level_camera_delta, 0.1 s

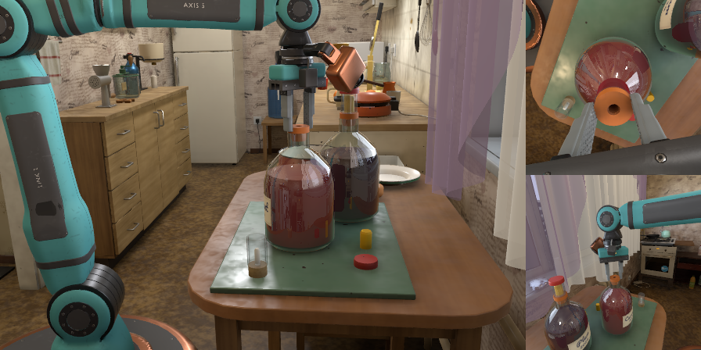R 68 174 1038, 0 100 0, 83 0 55, 41. Camera 442, -1 26 97, 100 3 0

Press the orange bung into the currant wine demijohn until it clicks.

R500498500500500500490
